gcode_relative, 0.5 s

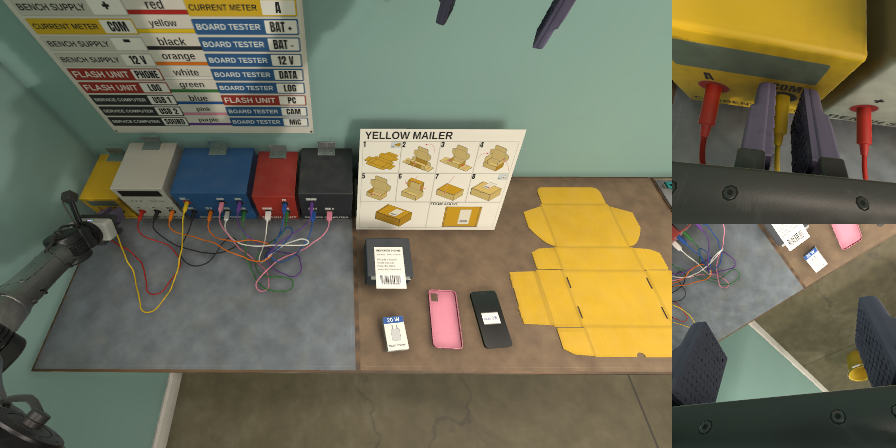R 613 25 643, 0 0 -100, 0 -100 0, 94. L 348 802 63, 77 36 -53, 43 -90 0, 16. Base. Camera 219 28 823, 43 21 -88, 43 -90 0

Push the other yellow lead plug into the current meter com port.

T2 G91 G1 X-4.2 Y-2.1 Z6.2 A0.0 B0.0 C0.0 S21.5
M100 (base) 0.0 -0.1 0.0
